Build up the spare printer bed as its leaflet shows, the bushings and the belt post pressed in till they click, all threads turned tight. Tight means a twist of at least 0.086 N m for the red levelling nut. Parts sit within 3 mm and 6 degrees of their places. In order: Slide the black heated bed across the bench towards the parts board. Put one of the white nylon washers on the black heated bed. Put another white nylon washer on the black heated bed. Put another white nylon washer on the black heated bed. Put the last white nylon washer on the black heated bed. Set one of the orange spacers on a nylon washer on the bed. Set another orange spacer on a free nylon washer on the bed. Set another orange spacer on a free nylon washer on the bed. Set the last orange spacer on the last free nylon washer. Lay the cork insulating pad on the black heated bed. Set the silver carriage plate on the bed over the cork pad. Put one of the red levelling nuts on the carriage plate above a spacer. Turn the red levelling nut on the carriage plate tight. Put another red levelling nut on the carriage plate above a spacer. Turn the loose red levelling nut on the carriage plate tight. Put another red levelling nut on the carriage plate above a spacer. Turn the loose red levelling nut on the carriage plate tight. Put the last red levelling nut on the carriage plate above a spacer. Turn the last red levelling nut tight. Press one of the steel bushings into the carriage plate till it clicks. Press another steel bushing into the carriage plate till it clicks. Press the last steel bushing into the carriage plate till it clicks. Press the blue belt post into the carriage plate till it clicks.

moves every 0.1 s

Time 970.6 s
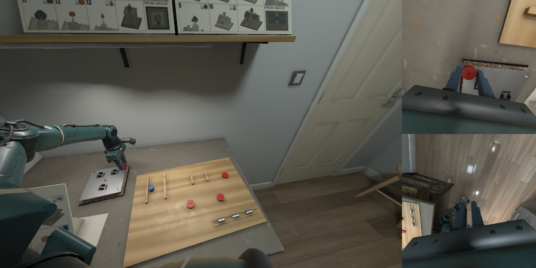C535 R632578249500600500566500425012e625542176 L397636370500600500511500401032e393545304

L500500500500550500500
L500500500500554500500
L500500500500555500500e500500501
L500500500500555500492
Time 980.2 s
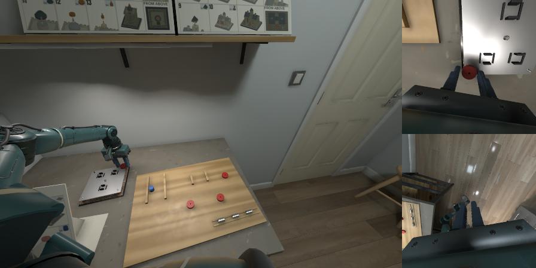C535 R632579249500600500566500425012e625542176 L397636370500600500401500486040e392547303

L500500499500446500500
L501499501500446501500
L500500500500446501500
L500500500501446500500
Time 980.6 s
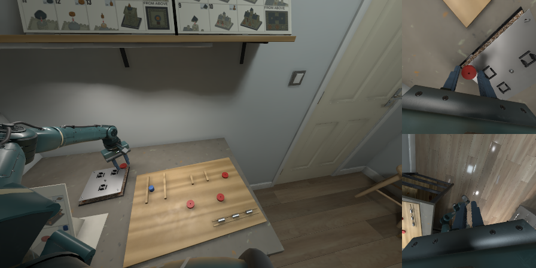C535 R632578249500600500566500425012e625542176 L397636370500600500440500420040e393546303

L500500499501445500500e499498500
L500500500500446500500
L500500501500453500484
L500501500500490500500
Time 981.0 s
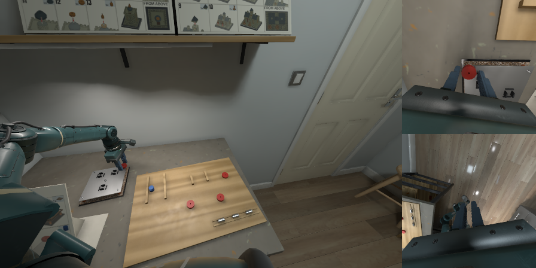C535 R632579249500600500566500425012e625542176 L397636369500600500512500401038e393546303

L500500499500530500500e500498501
L500500499500550500500
L500500499500554500500
L500500499499554500500
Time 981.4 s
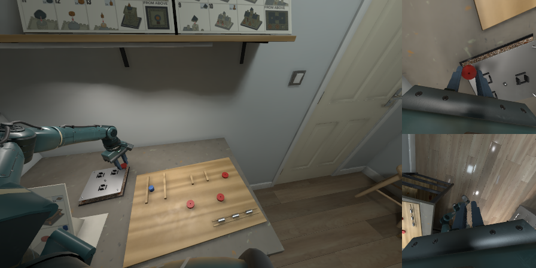C535 R632578249500600500566500425012e625542176 L397636369500600500456500410031e392546303

L500500500499555500490
L499500500500554500500e500501501
L499500500500554500500
L500500500499554500500
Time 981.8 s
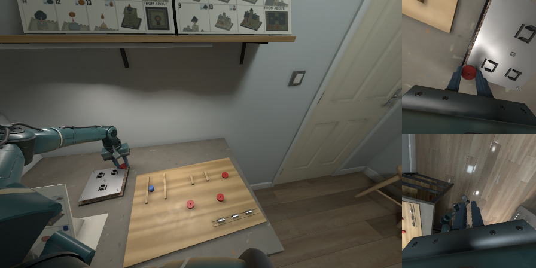C535 R632579249500600500566500425012e625542176 L397637369500600500405500469030e392547303

L500500500499554500500
L500500500499555499500e501500501
L500500500499554499500
L500500500500554499500
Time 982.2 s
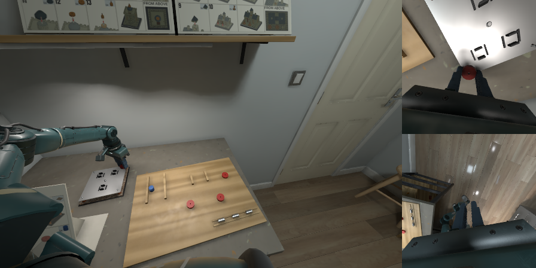C535 R632579249500600500566500425012e625542176 L396636369500600500411500546030e392547303

L500500500500555499500
L500500500499555499500e501500501
L500500500499555500500
L501500500499554500500
